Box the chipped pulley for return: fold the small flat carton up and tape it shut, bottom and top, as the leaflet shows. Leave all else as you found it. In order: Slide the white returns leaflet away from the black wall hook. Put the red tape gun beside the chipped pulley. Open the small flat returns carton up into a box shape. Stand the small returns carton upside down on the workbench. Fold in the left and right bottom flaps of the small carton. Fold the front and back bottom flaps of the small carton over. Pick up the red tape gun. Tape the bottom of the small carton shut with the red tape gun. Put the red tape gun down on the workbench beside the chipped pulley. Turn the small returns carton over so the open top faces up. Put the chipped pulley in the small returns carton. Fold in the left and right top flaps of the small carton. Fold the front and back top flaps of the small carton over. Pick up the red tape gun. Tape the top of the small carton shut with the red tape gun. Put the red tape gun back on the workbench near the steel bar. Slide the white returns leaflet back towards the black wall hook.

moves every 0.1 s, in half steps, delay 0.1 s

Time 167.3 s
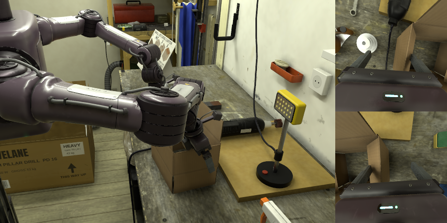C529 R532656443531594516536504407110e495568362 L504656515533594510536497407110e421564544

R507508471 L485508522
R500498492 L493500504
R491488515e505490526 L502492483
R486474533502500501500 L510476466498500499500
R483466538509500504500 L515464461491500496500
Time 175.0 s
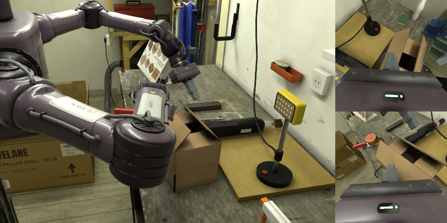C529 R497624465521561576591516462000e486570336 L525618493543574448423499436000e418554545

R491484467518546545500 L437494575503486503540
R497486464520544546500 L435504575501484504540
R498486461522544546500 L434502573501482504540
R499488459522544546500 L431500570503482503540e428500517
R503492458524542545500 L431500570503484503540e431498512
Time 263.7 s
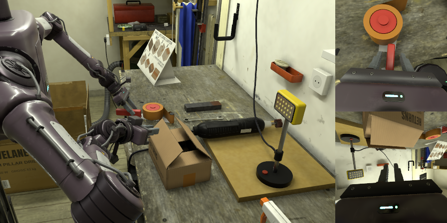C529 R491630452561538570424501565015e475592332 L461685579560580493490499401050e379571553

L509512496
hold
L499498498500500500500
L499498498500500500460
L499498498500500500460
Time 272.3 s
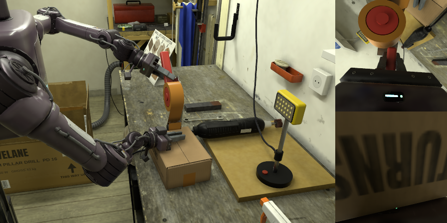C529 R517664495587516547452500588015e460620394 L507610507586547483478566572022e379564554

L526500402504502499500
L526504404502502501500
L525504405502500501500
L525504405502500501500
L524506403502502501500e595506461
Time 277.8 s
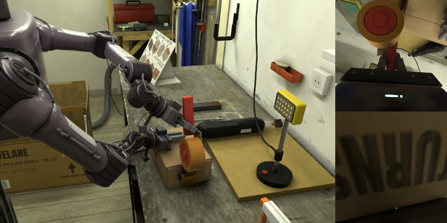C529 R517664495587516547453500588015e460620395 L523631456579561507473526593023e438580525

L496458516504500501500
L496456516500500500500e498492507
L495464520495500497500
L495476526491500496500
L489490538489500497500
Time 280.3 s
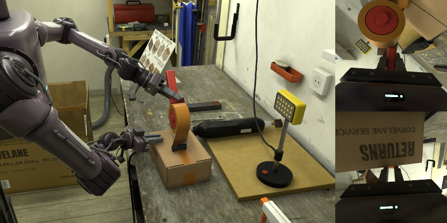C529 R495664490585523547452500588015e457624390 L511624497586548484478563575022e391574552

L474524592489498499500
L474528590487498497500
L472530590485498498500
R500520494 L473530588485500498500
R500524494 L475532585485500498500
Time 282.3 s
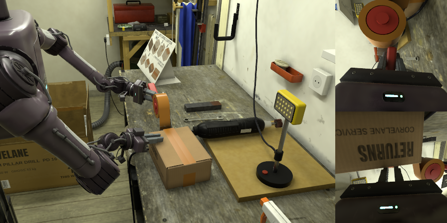C529 R495664491586521547452500588015e456624390 L494654554593517467491596525022e382586550

L508508475502504501500
L511492472507502502500
L512474468511502503500
L513458462518504506500
L514450457523504508500
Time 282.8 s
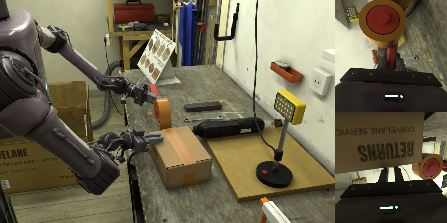C529 R495664490586521547452500588015e456624390 L495654552592524469488592536022e381581551

L514450453527502507500
L514454453527502507500
L514458451527504507500
L516460450527504507500
L516464450525502508500
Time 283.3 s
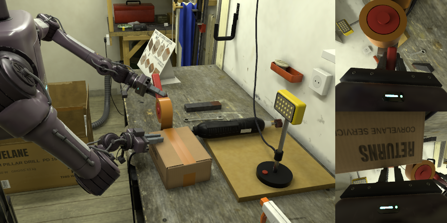C529 R496664490586521547452500588015e456624390 L498643541588542479480575563022e374570553

L514468453522502507500
L510478466511504501500
hold
hold
L501492496493502498500
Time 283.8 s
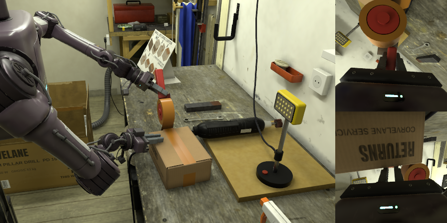C529 R496664490586521547452500588015e456624390 L500638534585551488476559577022e374568553

L499490502496502499500
L495490512
L493494520
L494496516
hold
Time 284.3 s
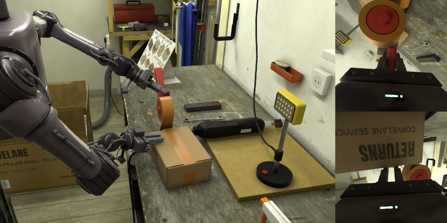C529 R496664490586521547452500588015e456624390 L499636537585550486477560576022e373567553

hold
L501498498
L500494500
L496480516498500499500
L493460529495500497500
L494436524493500498500
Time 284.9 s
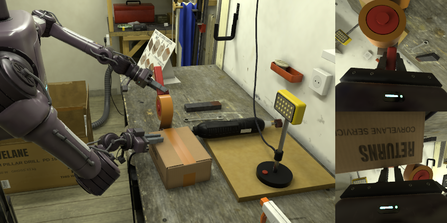C529 R496664490586521547452500588015e456624390 L498634540585550486477561576022e370566553

L499424511
L502448499498498499500
L501480498
hold
hold
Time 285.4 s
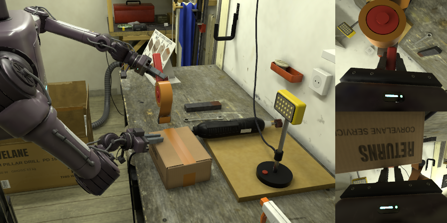C529 R496664490586521547452500588015e456624390 L498622543586549485477563575022e367563552

hold
hold
L501498498
L503500497
hold
hold
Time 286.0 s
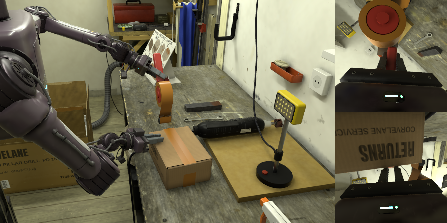C529 R496664490586521547452500588015e456624390 L498622543586549485477563575022e367564552

hold
L502476491496500499500
L507454480491500498500
L514442457491500496500
L520444435493500498500
L525462415496500499500
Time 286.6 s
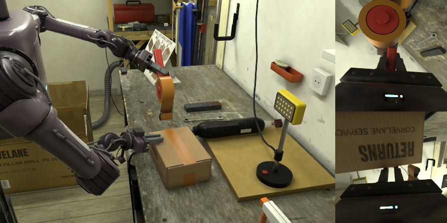C529 R496664490586521547452500588015e456624390 L500615539587547483478566572022e366563552

L529480406e541504508
L530492401
L530494401500502500500
L526498402502502501500
L526498402502500501500
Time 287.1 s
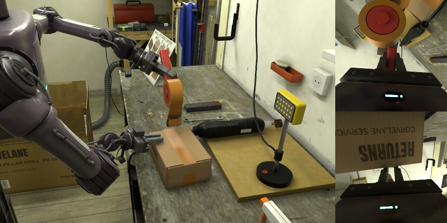C529 R496664490586521547452500588015e456624390 L508610511586548483478565572022e382566554

L528502402504500501500e581508495
L528502402504502501500
L528502402505502503500
L526502404505500503500
L526500402504500501500e596508464
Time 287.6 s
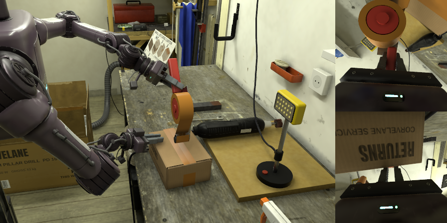C529 R496664490586521547452500588015e456624391 L515610487586550486477561576022e401568551

L526502402506502500500
L526508404509502504500
L525518407512500505500e598508431
L522534418520500505500e586524426
L518550433527502507500e568554420
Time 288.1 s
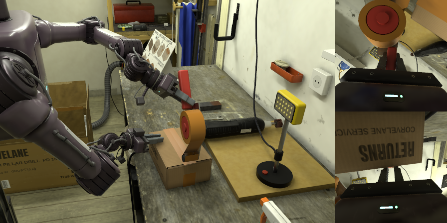C529 R496664490586521547452500588015e456624391 L522613461584553491475552581022e429571538

Re500502494 L512560445532502510500e555564417
L511560454532502510500
L509560456532502510500
L508560459532500510500
L507546465525500508500
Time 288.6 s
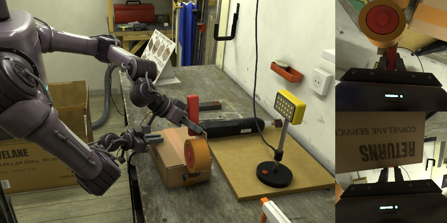C529 R496664490586521547452500588015e456624391 L527631445578561510472519594022e447585510

L504532474516502506500
L501514489509502502500
L498504501502500499500
hold
hold
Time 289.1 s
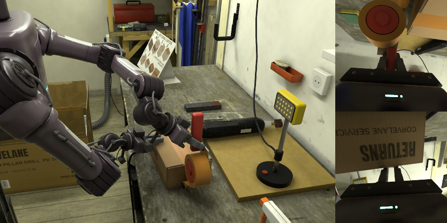C529 R496664490586521547452500588015e456624391 L528637440576562518472507596022e449586503

hold
L498498501500500500500
L496496509
L492494525500498500500e494496516
L489496536e490494525
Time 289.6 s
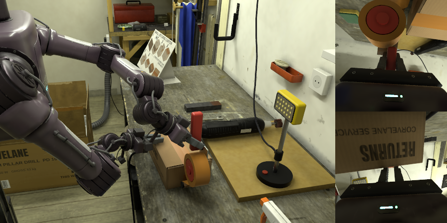C529 R496664490586521547452500588015e456624391 L527637443576562518471507596022e448586505

L490496534e490492525
L492496525
L496492518
L497492513
L499496511
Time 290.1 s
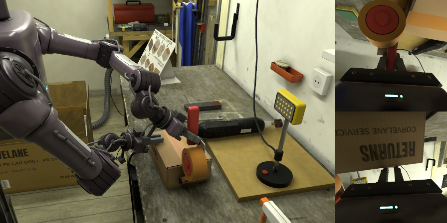C529 R496664490586521547452500588015e456624391 L526636447577562517471510595022e446585510

hold
hold
L497498513
L496496518
hold
hold
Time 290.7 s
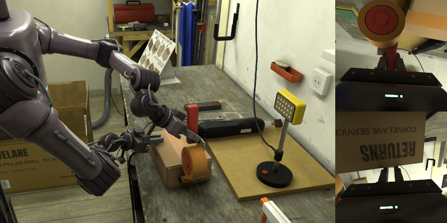C529 R496664490586521547452500588015e456624391 L525635448577562516471511595022e446585512

hold
L498498515
L496496518
L496496518
hold
hold
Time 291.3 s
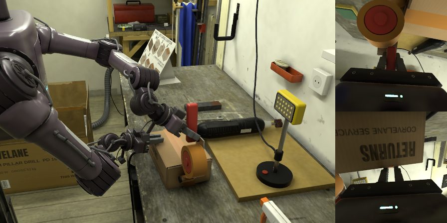C529 R496664490586521547452500588015e456624391 L525634449577562516471511595023e445585513

hold
L499496511
L499492511
hold
hold
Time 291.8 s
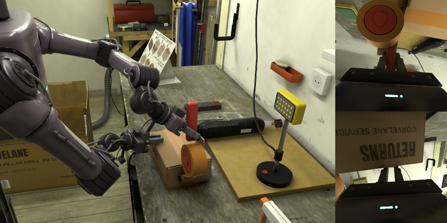C529 R496664490586521547452500588015e456624391 L525633449577562516471511595023e445585513

hold
L499496511
L499490511e499516488
hold
hold
L499500513
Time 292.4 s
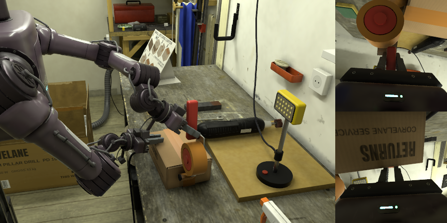C529 R496664490586521547452500588015e456624391 L525632449577562516471511595023e445587513

hold
hold
L499496511509498502500
L499492511
L499494511
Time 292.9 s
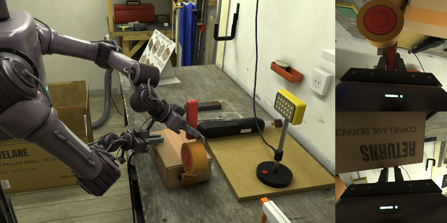C529 R496664490586521547452500588015e456624391 L525631449577562516471511595023e444587512

hold
hold
L506502490509500504500
L512506468514500505500
L517516448520500505500e523520415
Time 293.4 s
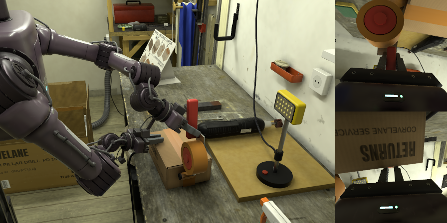C529 R496664490586521547452500588015e456624391 L526631447576563518471508595023e447589506

L519526439527500507500e523520399
L516532436532502510500
L512530443532502510500
L509522456525500508500
L506514469518500506500
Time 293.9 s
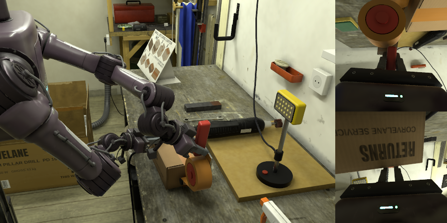C529 R496664490586521547452500588015e456624391 L531639432571561536471479593022e452591479

L503506487
L499500498502502499500
hold
L499496504500500500500
hold
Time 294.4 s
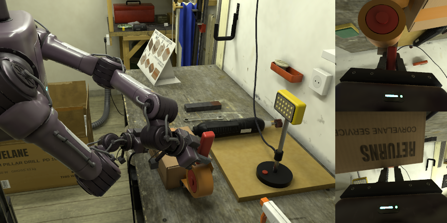C529 R496664490586521547452500588015e456624391 L532641429570560539472473592022e452590475

L497498503
L495498512
L492498523
L491498527
L492498525
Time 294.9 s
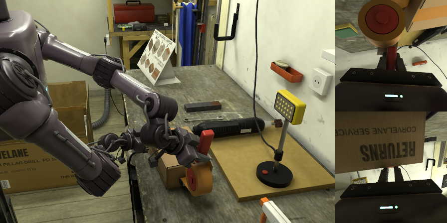C529 R496664490586521547452500588015e456624391 L531641431570560538472473592022e451591479

L495496522
L496494518e493510504
hold
hold
L499500511509500504500
